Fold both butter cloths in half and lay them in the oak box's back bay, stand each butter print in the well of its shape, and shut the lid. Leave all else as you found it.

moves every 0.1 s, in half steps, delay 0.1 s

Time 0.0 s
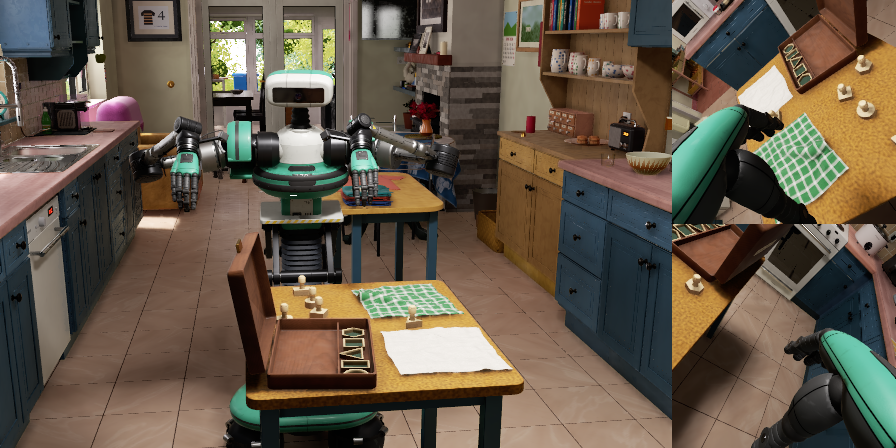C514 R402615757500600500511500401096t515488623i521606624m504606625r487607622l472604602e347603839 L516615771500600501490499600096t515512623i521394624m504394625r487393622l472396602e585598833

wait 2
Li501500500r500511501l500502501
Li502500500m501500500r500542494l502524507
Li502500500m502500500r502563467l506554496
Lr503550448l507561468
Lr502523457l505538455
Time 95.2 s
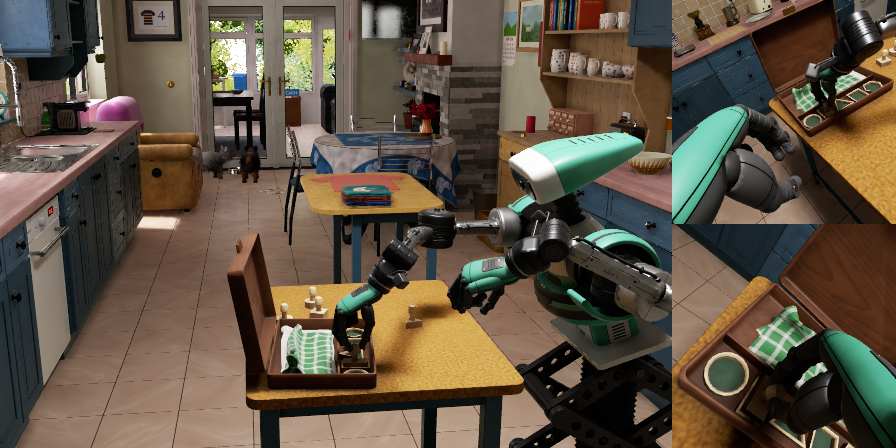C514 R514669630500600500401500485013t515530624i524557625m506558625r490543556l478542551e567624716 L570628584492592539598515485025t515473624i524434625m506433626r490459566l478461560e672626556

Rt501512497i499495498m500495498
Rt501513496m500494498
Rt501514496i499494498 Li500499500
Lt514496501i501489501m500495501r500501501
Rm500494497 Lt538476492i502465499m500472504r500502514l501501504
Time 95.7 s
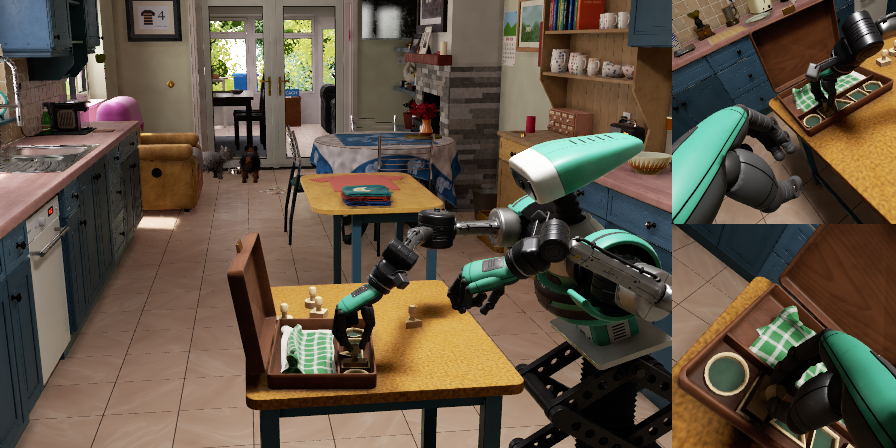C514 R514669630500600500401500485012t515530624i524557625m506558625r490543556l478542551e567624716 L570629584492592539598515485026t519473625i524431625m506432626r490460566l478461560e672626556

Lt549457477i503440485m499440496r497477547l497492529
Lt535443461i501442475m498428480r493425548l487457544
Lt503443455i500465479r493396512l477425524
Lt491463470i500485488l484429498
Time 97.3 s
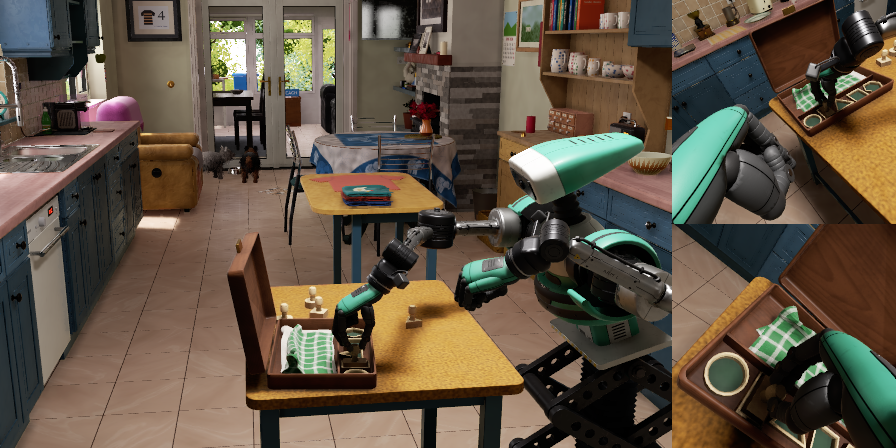C514 R514669630500600500401500485012t515530624i524557625m507558625r490543556l478542551e567624716 L570629584492592539598515485000t523455581i518453624m506456574r490460566l478461560e672626556

hold
Lt499500500
R500500500
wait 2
Ri498495498
Rt500506498i499497499m500497499
Rt500499500i501500500m500501500
Ri500501500
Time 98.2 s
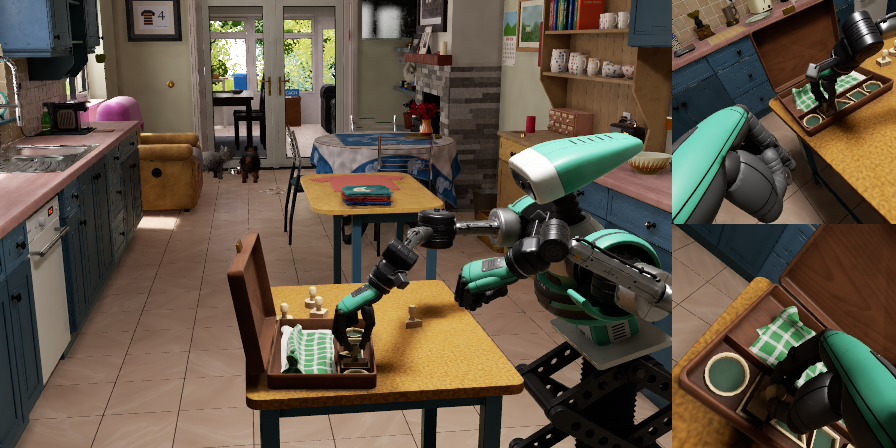C514 R514669630500600500401500485015t515529624i525557625m507559625r490543556l478542551e567624716 L570629584492592539598515485000t521456580i517453624m506456574r490460566l478461560e672626556

Rt500499500i500502500m500502500
Rt500498500i500503500m500502500
Rt500497500i500504500m500504500
Rt500492500i500512500m500510500r500500503l500500502
Rt500487500i500516500m500515500r500499504l500499503
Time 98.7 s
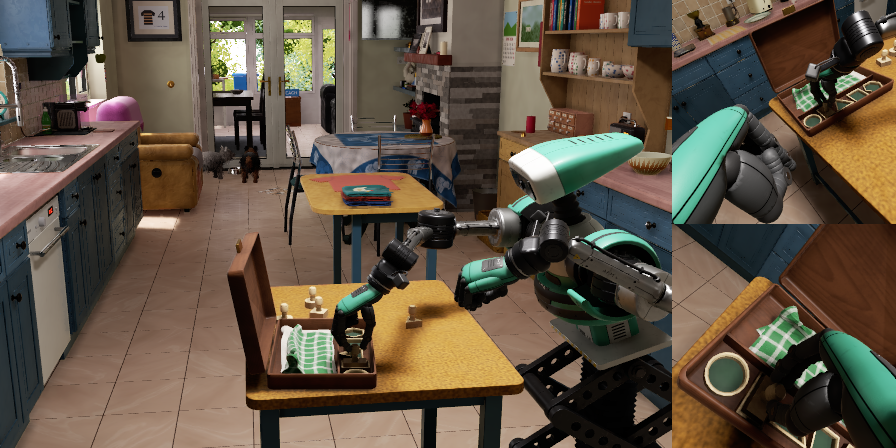C514 R514669630500600500401500485019t515527624i525561625m507562625r490543556l478542551e567624716 L570629584492592539598515485000t521456580i517453624m506456574r490460566l478461560e672626556

Rt500490500i499514500m500513500r500498507l501498506
Rt500496500l500499504
Rr500500503l500500503
Rr500500502l500500502
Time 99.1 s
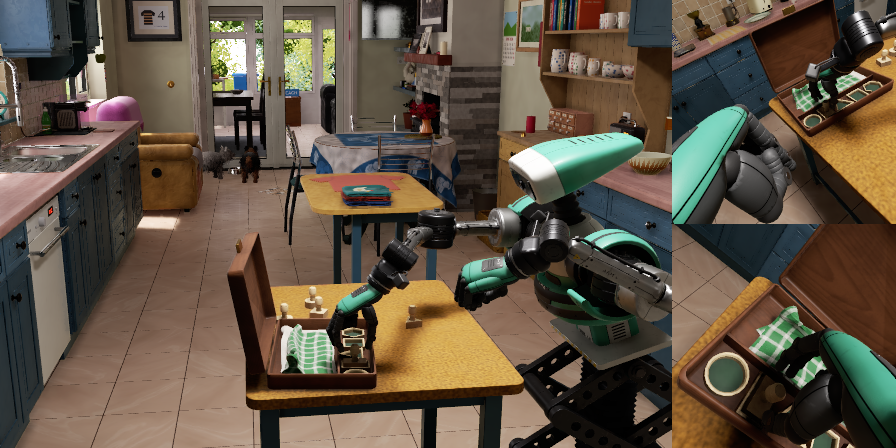C514 R514669630500600500401500485046t515516624i523577625m507577625r490541563l478540557e567624716 L570629584492592539598515485000t521456580i517453624m506456574r490460566l478461560e672626556

Rr500500502 L493502505498500502500
L478506511496498501500
R500490502r500499501l501500501 L454514521492498501500
R499476504r500499501 L430522529486496502500
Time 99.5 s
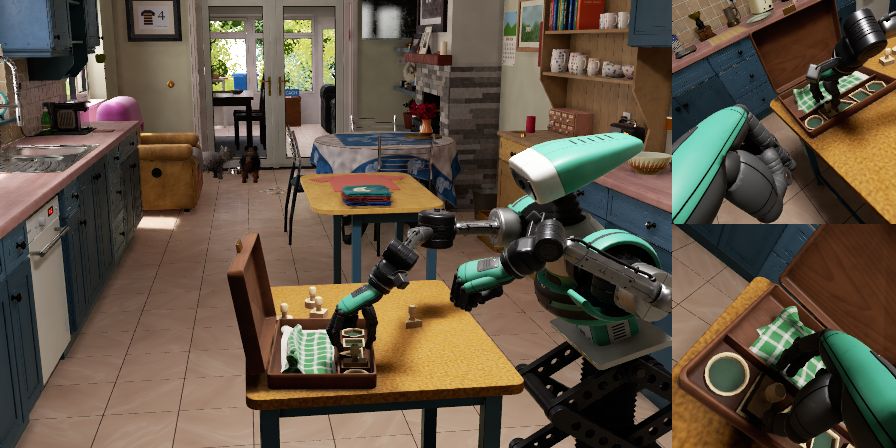C514 R514668630500600500401500485046t515516624i523578625m507577625r490541565l478540559e567624716 L565630586491593536598515485000t521456580i517453624m506456574r490460566l478461560e668626555

R499452506l500499501 L413526538481496503500
R499428508l500499501 L406526541481496503500
R491430533 L404526541481496505500
R481454568 L404528541479494505500
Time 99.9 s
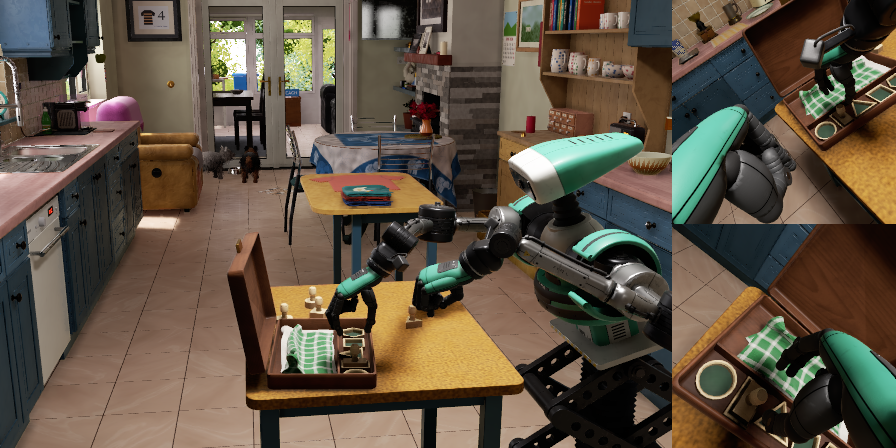C514 R514657631500600500401500485046t515516624i523578625m507577625r490540566l479539560e567620716 L548635593490596525598514485000t521456580i517453624m506456574r490460566l478461560e654625554

R474480595e484490585 L404530543479494505500
R470494607500502498500e489496593 L401530545479494505500e401496522
R470498609e495502592 L402530543479494505500e404494529
R470500607500502500500e499508591 L404526541479494505500e405494537
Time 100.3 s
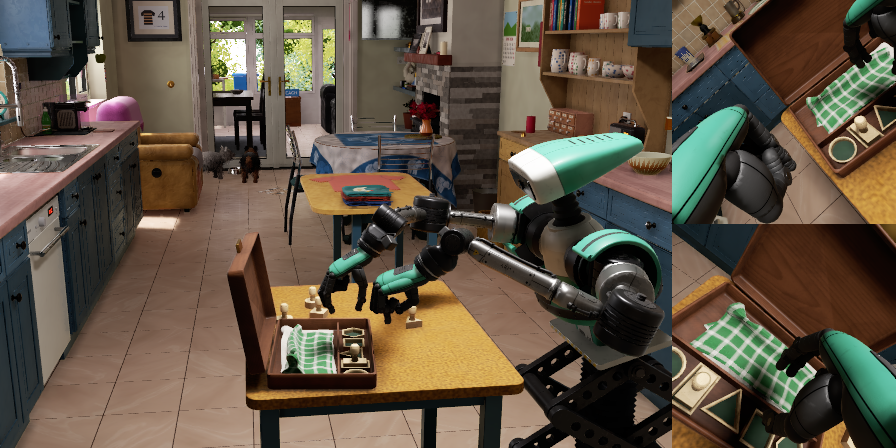C514 R507654654500600500401500486046t515516624i523578625m507577625r490540566l479539560e564618737 L525643602486599508598514487000t521456580i517453624m506456574r490460566l478461560e628625558

R472500607e506508588 L406530541479496503500
R472500609e510512585 L406534539481496503500
R470498609e515508580 L411540538483496505500
R470502607502502498500e519508572 L421552534487496504500
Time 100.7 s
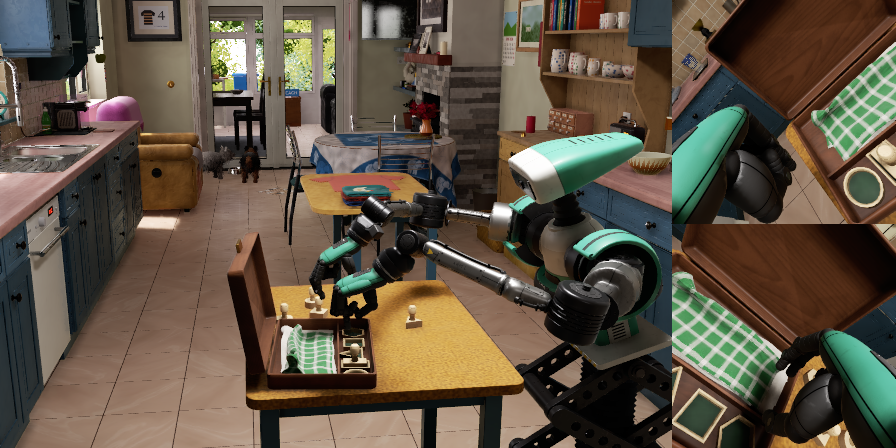C514 R501654677500600500401500487046t515516624i523578625m507577625r490540566l479539560e567620755 L506650610485599495598514487000t521456580i517453624m506456574r490460566l478461560e610625568

R470500607e522504566 L434562530491496503500
R472500607500502500500 L447570524493498503500
R472500607 L463564518
R470498607500502500500 L476546512
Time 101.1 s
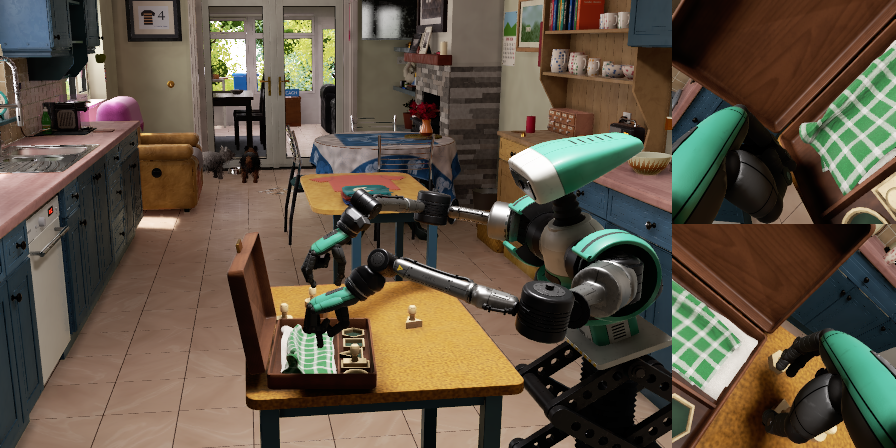C514 R495654700500600500401500488046t515516624i523578625m507577625r490540566l479539560e572622769 L494664615484598490598515488000t521456580i517453624m506456574r490460566l478461560e600629576

R470498607 L487526506
R472500607e527502545
R473506605500502502500e526502541
R473510601e524506536
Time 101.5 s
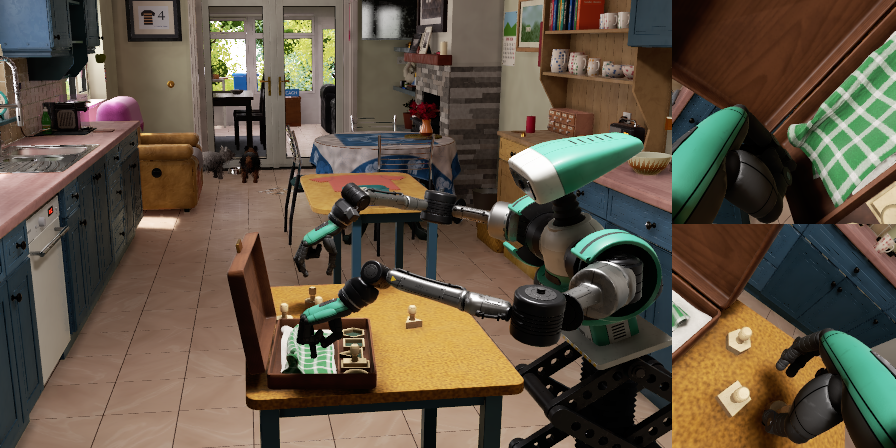C514 R488654722500600500401500489046t515516624i523578625m507577625r490540566l479539560e577623779 L492667616484598490598515488000t521456580i517453624m506456574r490460566l478461560e599630578

R479522578500502500500
R487528544 L500500500
R495522517
hold
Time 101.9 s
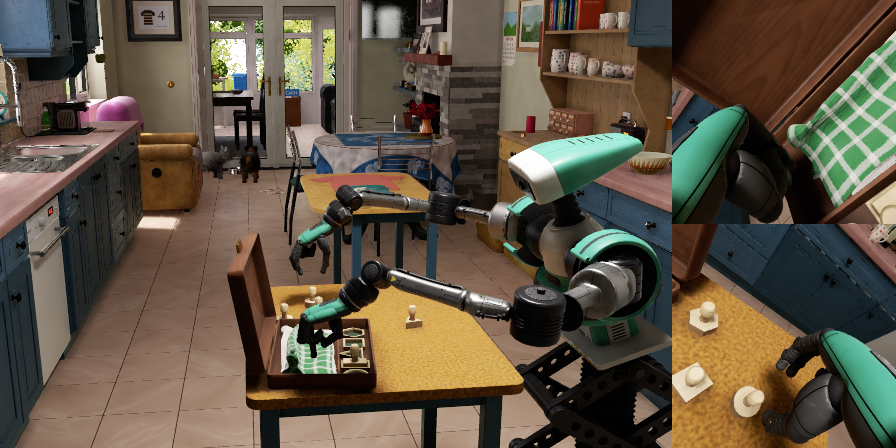C514 R485660733501600500400501490046t515516624i523578625m507577625r490540566l479539560e580626783 L492667616484598490598515488000t521456580i517453624m506456574r490460566l478461560e599631578

hold
hold
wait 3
R500498498
hold
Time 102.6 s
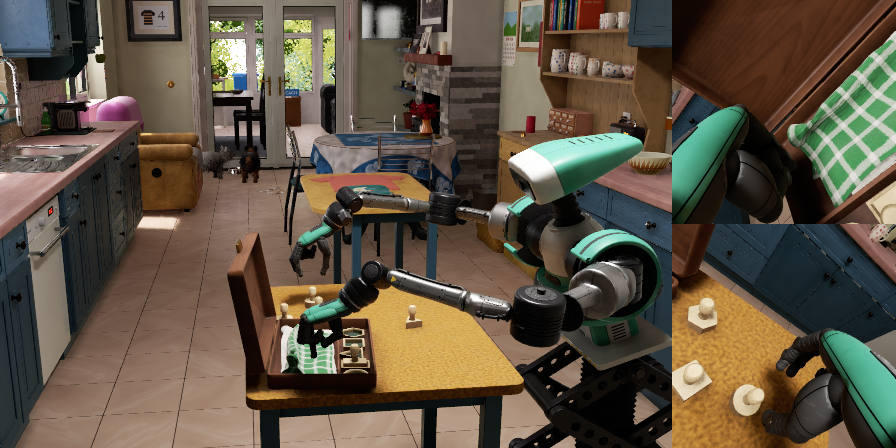C514 R485660733500600500400500490046t515516624i523578625m507577625r490540566l479539560e580626783 L492667616484598490598515488000t521456580i517453624m506456574r490460566l478461560e599631578

hold
L500502500
L502510498
L503522496
L503534496
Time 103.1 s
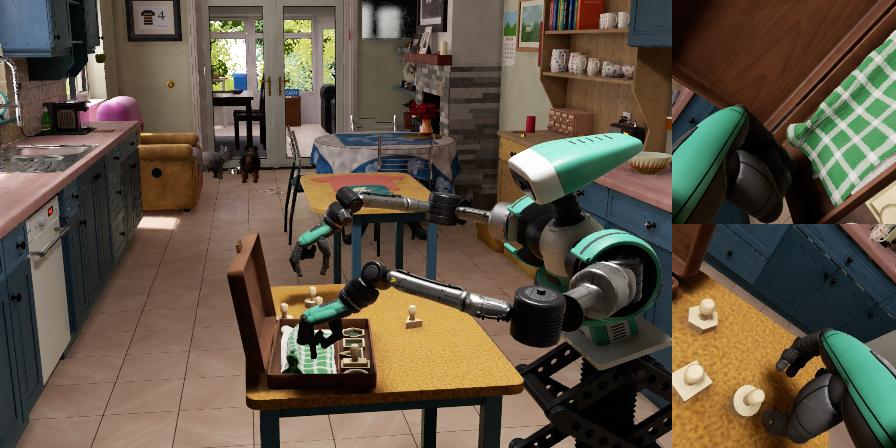C514 R485660733500600500400500490046t515516624i523578625m507577625r490540566l479539560e580626783 L493669616484598490598515488000t521456580i517453624m506456574r490460566l478461560e600632577

L503540496
L502536498502500498500
L500524498
L500512498500500500500
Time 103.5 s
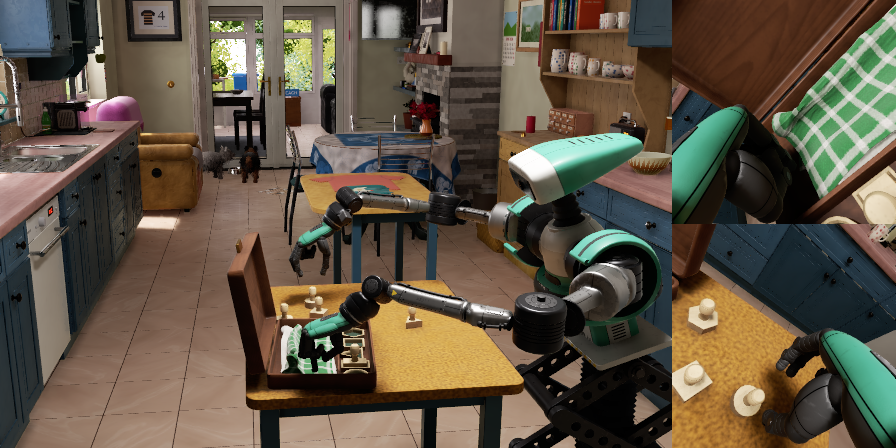C514 R485660733500600500400500490046t515516624i523578625m507577625r490540566l479539560e580626783 L493676616484598491598515488000t521456580i517453624m506456574r490460566l478461560e600635577

L502504500
hold
hold
hold
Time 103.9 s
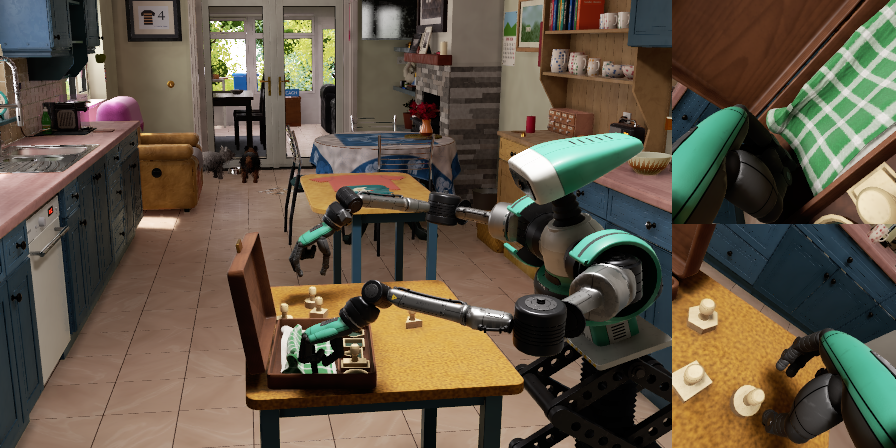C514 R485660733500600500400500490046t515516624i523578625m507577625r490540566l479539560e580626783 L493677616484598490598515488000t521456580i517453624m506456574r490460566l478461560e600635577

hold
L500498498
hold
hold
L500498500
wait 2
L498500502
L493506503
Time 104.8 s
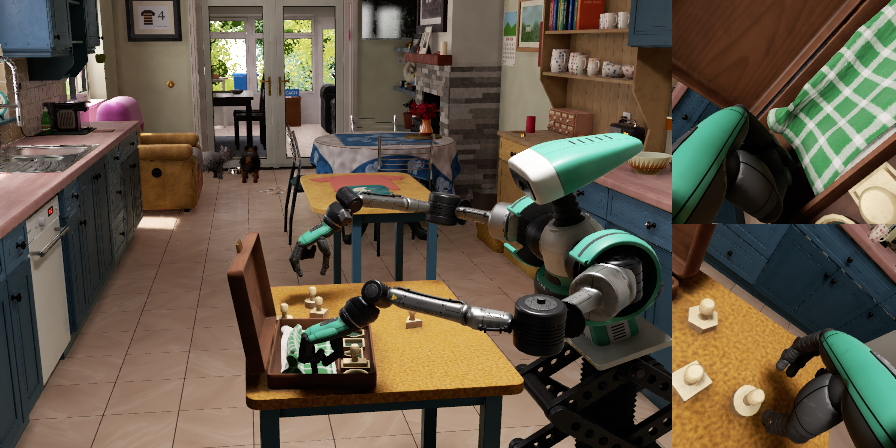C514 R485660733500600500400500490046t515516624i523578625m507577625r490540566l479539560e580626783 L493677615484598490598515488000t521456580i517453624m506456574r490460566l478461560e600635577

L491510505
L495508503
L500506502
L500504500
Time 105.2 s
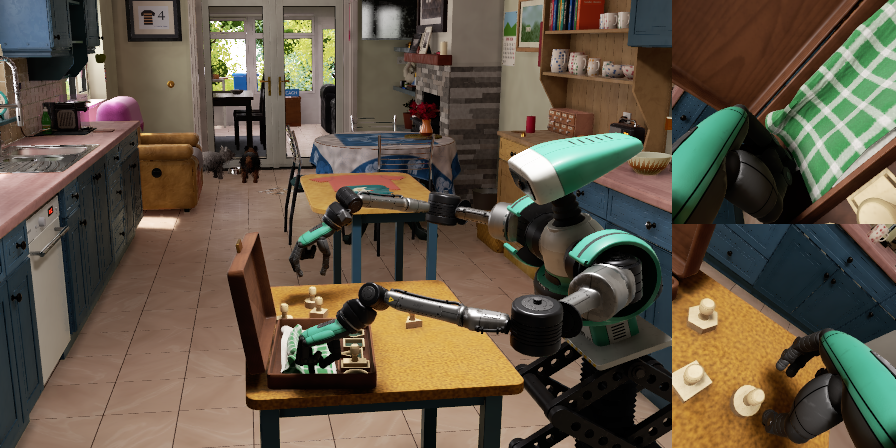C514 R485660733500600500400500490046t515516624i523578625m507577625r490540566l479539560e580626783 L491679616484598490598515488000t521456580i517453624m506456574r490460566l478461560e599636578

L500502500
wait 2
L502502498i500498501
L502504498
L500506500
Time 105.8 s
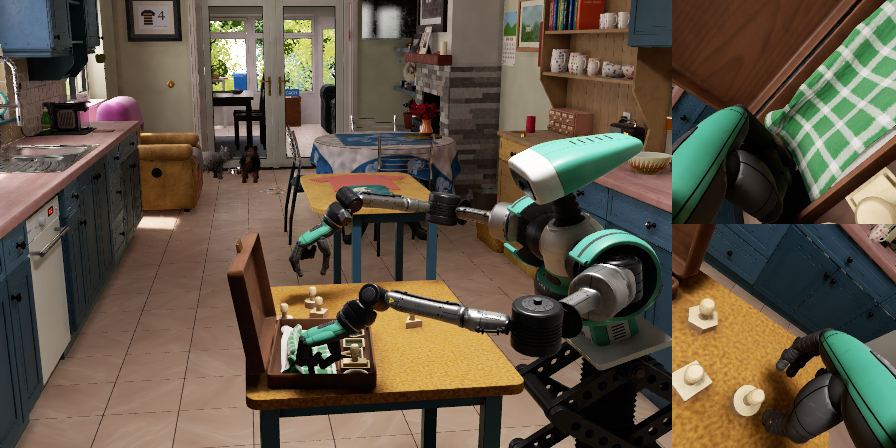C514 R485660733500600500400500490046t515516624i523578625m507577625r490540566l479539560e580626783 L492679616484598490598515488000t521456581i517452624m506456574r490460566l478461560e599636578

L500506500
L500504500
hold
Li499499500
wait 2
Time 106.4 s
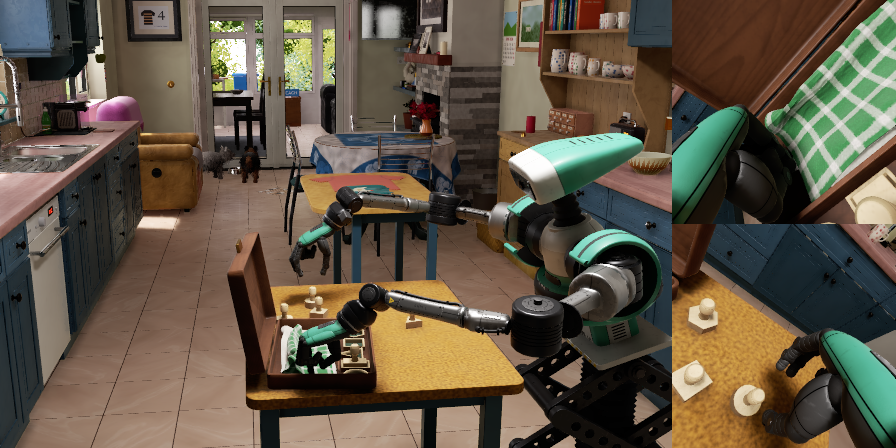C514 R485660733500600500400500490046t515516624i523578625m507577625r490540566l479539560e580626783 L492679616484598490598515488000t521456581i517452624m506456574r490460566l478461560e599636578

L504504499
L511504498i500501500
L516504499498500500500i500501500
L520504499i500501500
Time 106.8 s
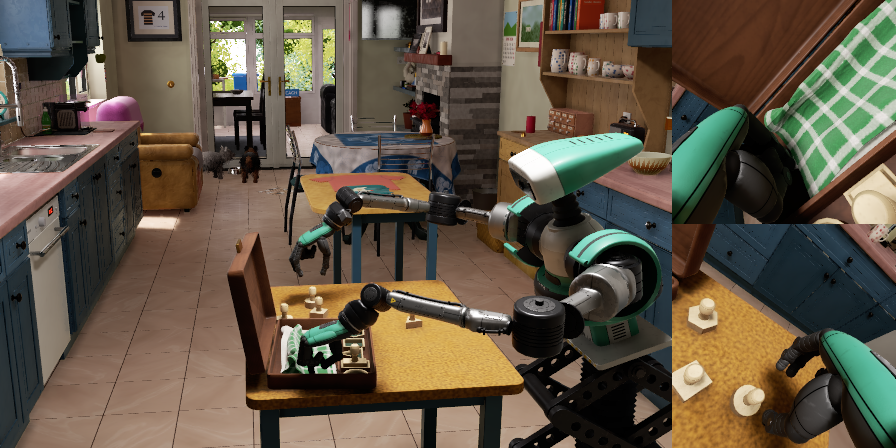C514 R485660733500600500400500490046t515516624i523578625m507577625r490540566l479539560e580626783 L493679616484598490598515488000t521456581i517451625m506456574r490460566l478461560e600636577

L521504497
L521504497i500501499
L522504500i500502499
L522502500
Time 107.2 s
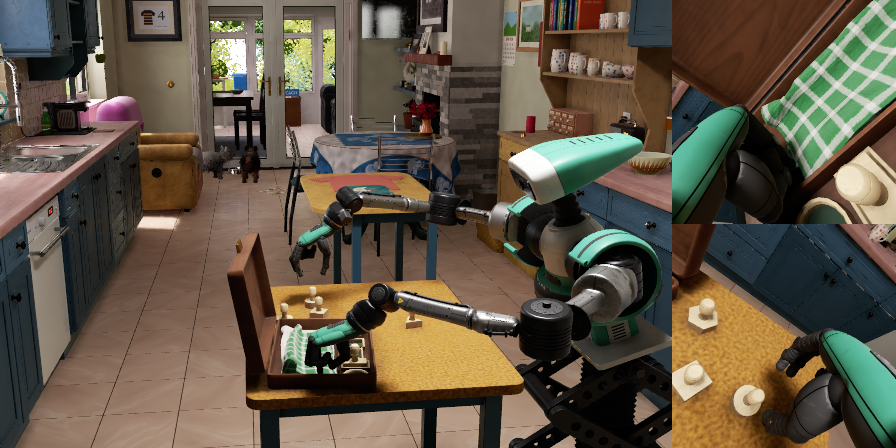C514 R485660733500600500400500490046t515516624i523578625m507577625r490540566l479539560e580626783 L498679616483598490598515488000t521456580i517453624m506456574r490460566l478461560e603636574

L520502501i500499500
L518502501
L514502500
hold
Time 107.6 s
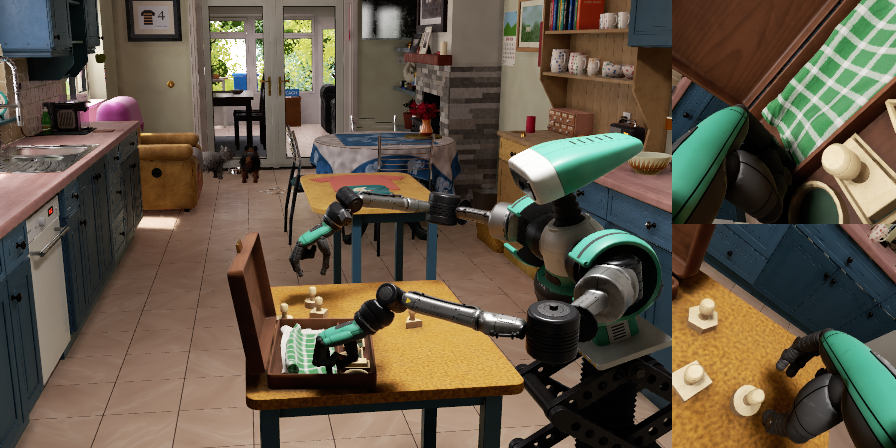C514 R485660733500600500400500490046t515516624i523578625m507577625r490540566l479539560e580626783 L501679616484598489598515488000t521456580i518454624m506456574r490460566l478461560e606636572

L502502500
Li499498501
hold
R502506498t500505500i500495500m500496500 L502494500
R503516494 L502480500i499497501
R505530493t500505500i500495500m500496500 L500458500
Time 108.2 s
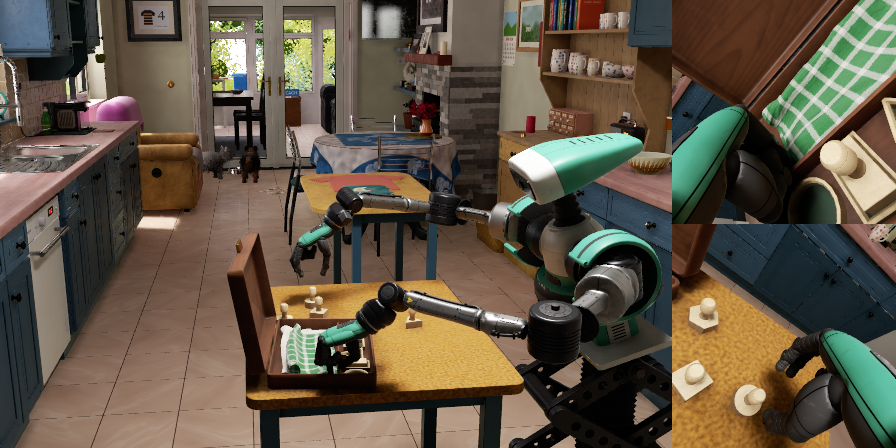C514 R486661733500600500400500490042t515518624i523575625m507575625r490540566l479539560e580626783 L502679616484598489598515488000t521456580i517453624m506456574r490460566l478461560e606636572

R505540493t500504500i500495500m500496500 L500440500i500499500
R505542497t500504500i500495500m500496500 L500432500i500501500
R502534498t500504500i500495500m500496500 L500428500e495470503
R500524500t500504500i500495500m500496500 L513430496502500498500e505470495
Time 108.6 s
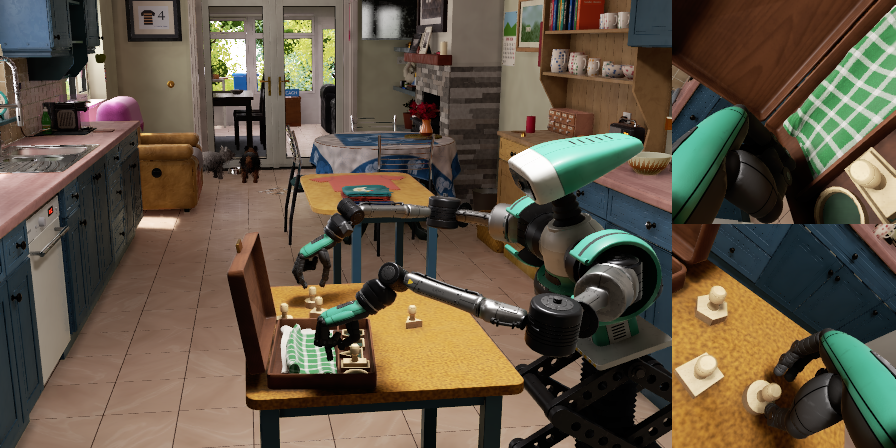C514 R486668732500600500400500490031t515524624i523569625m507570625r490540566l479539560e581629783 L501666616484598490598515488000t521456580i517452625m506456574r490460566l478461560e605633572

Rt500504500i500495500m500496501 L533430487506502499500e524474480
Rt500504500i500495500m500496501 L555440473512502498500
Rt500504500i500495500m500495500 L578448460516502499500
Rt499504500i500495500m500494500 L593458454519504497500
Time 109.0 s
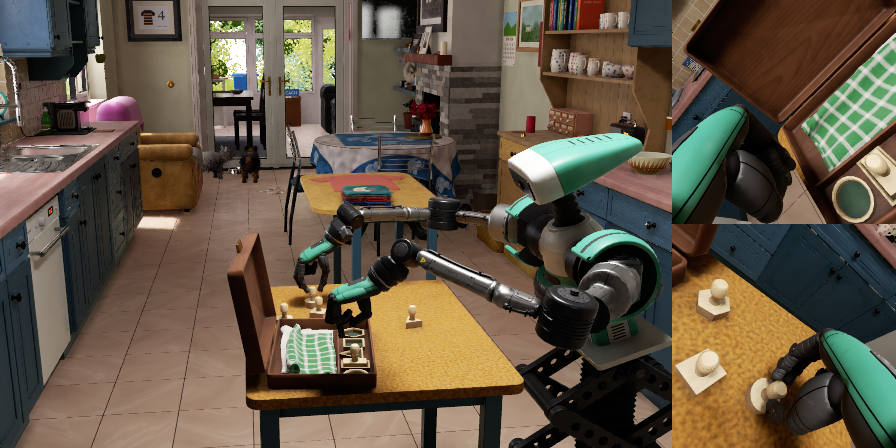C514 R486671732500600500400500490019t516529624i523562626m507565626r490540566l479539560e581630784 L512652611484599497598515488000t521456580i517452625m506456574r490460566l478461560e614627565

Rt499504500i500494500m500494500 L597462453519504497500
Rt499500500i500498500m500495500 L597462453521504497500
Rt500502499i500498499m500499499 L597464455521506495500
Rt501508498i499496498m499497498r500500499l500500499 L597464455521506495500
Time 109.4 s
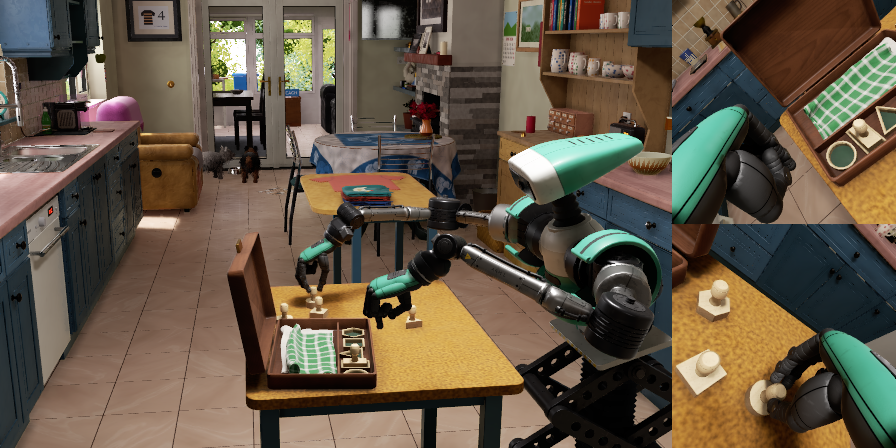C514 R486671732500600500401500490015t514529625i524559626m507560626r490540566l479539560e581630784 L530645603485598510598516488000t521456580i517452625m506456574r490460566l478461560e630627558

Rt502514496i499494498m499495497r500500497l501500497 L597464453519504495500
Rt502516495i499493497m499494497 L597462453519504495500
Ri499493498r500500497l501501497 L597462453521506495500
Rm500493498r500500497l501500497 L595464455521506495500
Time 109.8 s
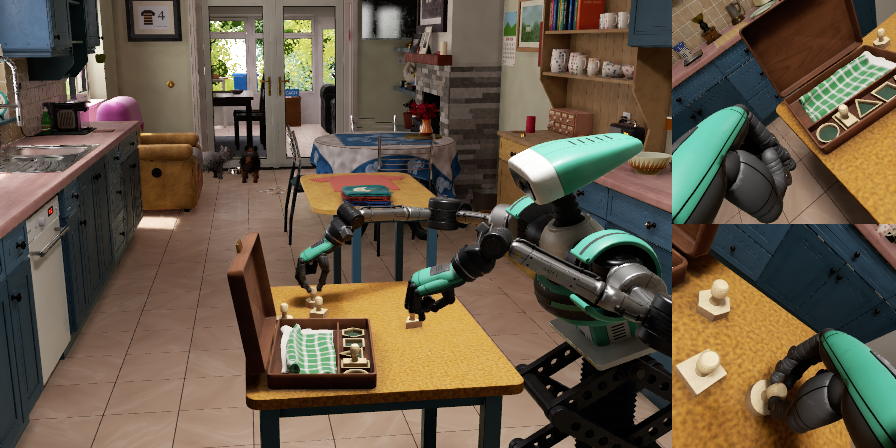C514 R486671732500600500401500490012t515532624i524558625m506560625r490540563l479539557e581630784 L552636593489596526598515486000t521456580i517452625m506456574r490460566l478461560e657626554

Rt501513496r500500497l500500498 L593464454521504495500
Rm500493497r500500497l500500498 L579470462517504497500
L557478473512504498500
Rr500501497l500501498 L533488485507502497500e519504505
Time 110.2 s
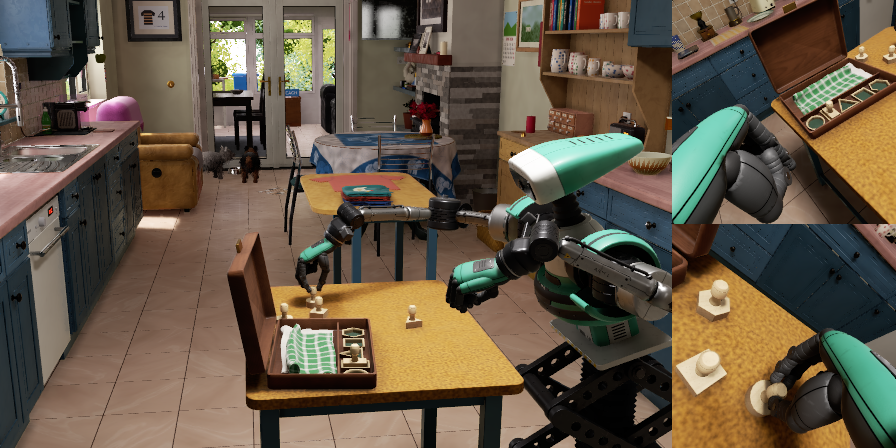C514 R486670732500600500400500490012t515532624i524558626m506560625r490540560l479539554e581630784 L569629585491592537598516485000t521456580i517452625m506456574r490460566l478461560e673625556

L513494492e502506500
hold
Ri498493497r499501499l500501498
hold
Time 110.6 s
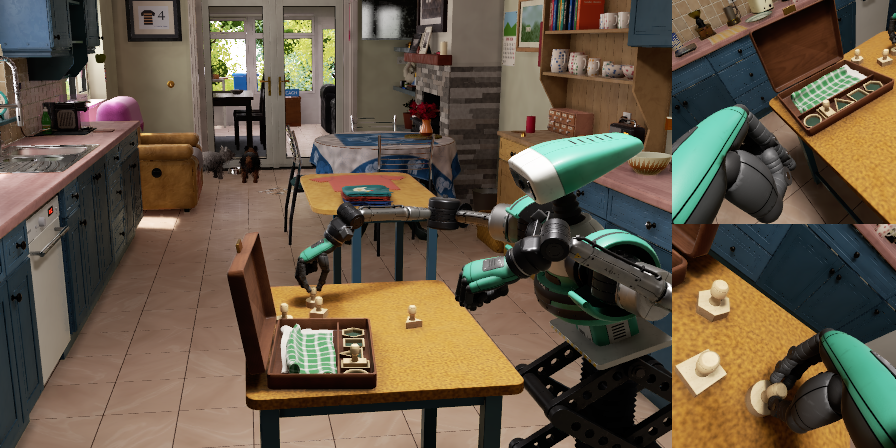C514 R486671732500600500400500490012t515532624i524558625m506560625r490541557l479541552e581629784 L570629584492592538598514485000t521456580i517452625m506456574r490460566l478461560e673625557

L500500500
R500496500r500501499l500501500
R502482500
R502464500
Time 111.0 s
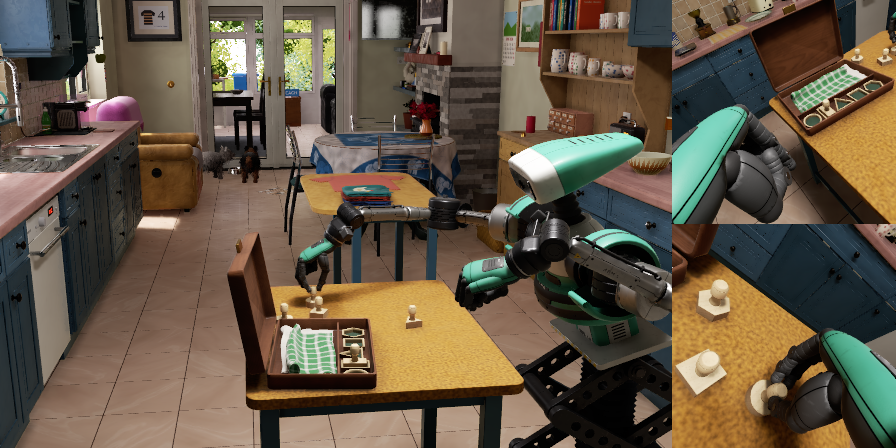C514 R486669732500600500400500490012t515532624i524558625m506560625r490542556l478542551e581629784 L570629584492592538598514485000t521456580i517452625m506456574r490460566l478461560e673625557

R502432498
R504408490
R510410465502496502500e487464482
R517430436502490502500e484468475
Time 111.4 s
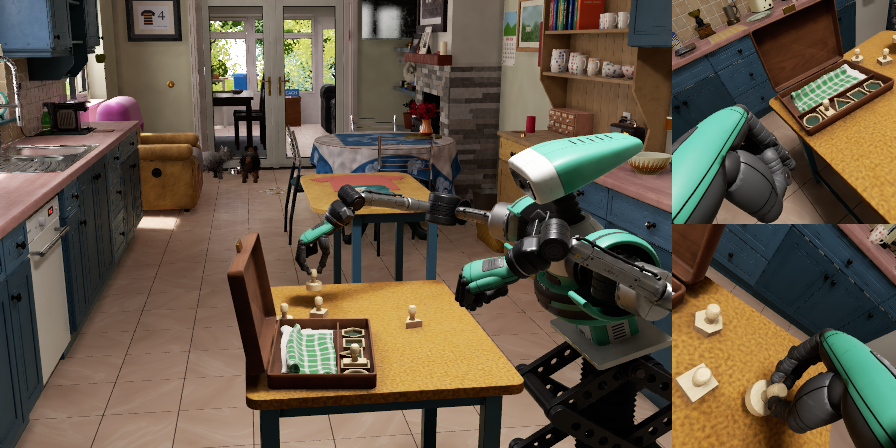C514 R487655730500600500401500490012t515532624i524558625m506560625r490542556l478542551e580626782 L570629584492592538598514485000t521456580i517452625m506456574r490460566l478461560e673625557

R523462411500488500500e477480466
R525486397500486498500e476490462
R528502391500486498500e476496460
R528502391500486500500e475496455
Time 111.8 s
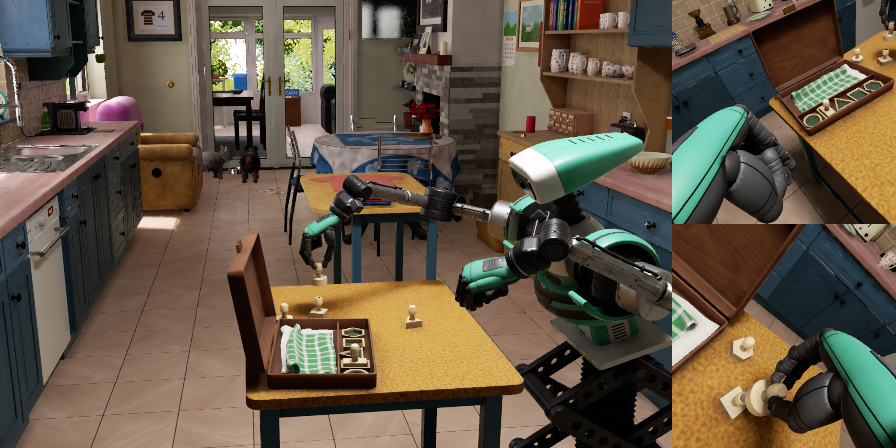C514 R492649708500600501402500480012t515532624i524558625m506560625r490542556l478542551e574621774 L570629584492592538598514485000t521456580i517452625m506456574r490460566l478461560e673625557

R528500391500486500500e476496451
R528502391500486500500e475496445
R526502393500486500500e475496441
R526500393498486500500e478494438
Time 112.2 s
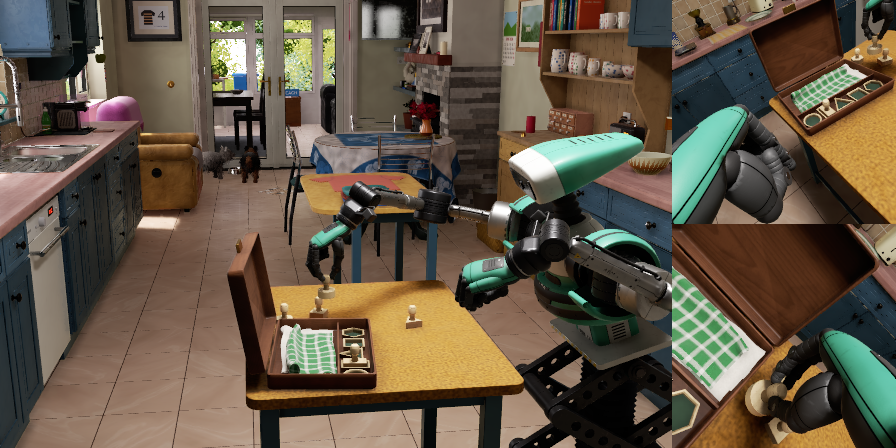C514 R497649688500600501404500471012t515532624i523558625m506560625r490542556l478542551e570620765 L570629584492592538598514485000t521456580i517452625m506456574r490460566l478461560e673625557

R528502391498486500500e480494434
R528498391498486502500
R528502393500486500500
R526500393500486500500
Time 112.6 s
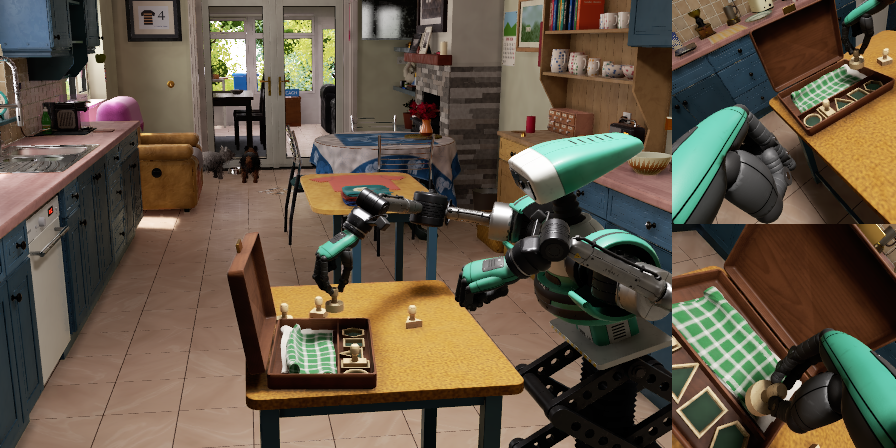C514 R504649662500600500408500460012t515532624i523558625m506560625r490542556l478542551e565619747 L570629584492592538598514485000t521456580i517452625m506456574r490460566l478461560e673625557

R526502391500486500500
R528500391500486502500e500494415
R528500393500486502500e506490414
R528500393498486500500e513492411
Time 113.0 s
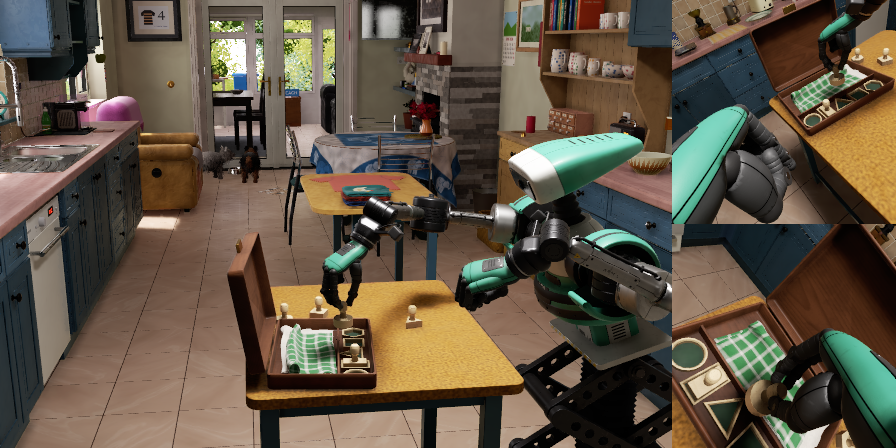C514 R509650639500600501413500451012t515532624i523558625m506560625r490542556l478542551e565618729 L570629584492592538598514485000t521456580i517452625m506456574r490460566l478461560e673625557

R527502395498486500500t500513496r500501499e519494410
R526502401500486502500e526482413
R519500424500490502500
R512498451498494502500
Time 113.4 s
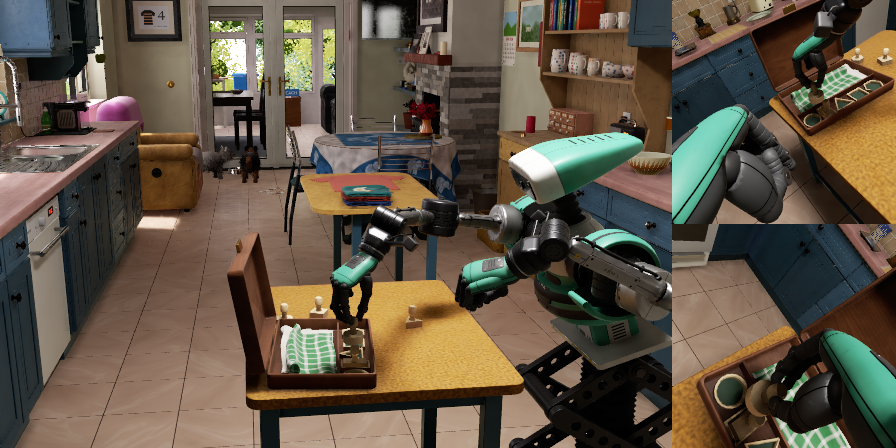C514 R514650621500600501418500443012t514532624i523558625m506560625r490543556l478542551e568616714 L570629584492592538598514485000t521456580i517452625m506456574r490460566l478461560e673625557

R506500479
hold
R500498500
hold
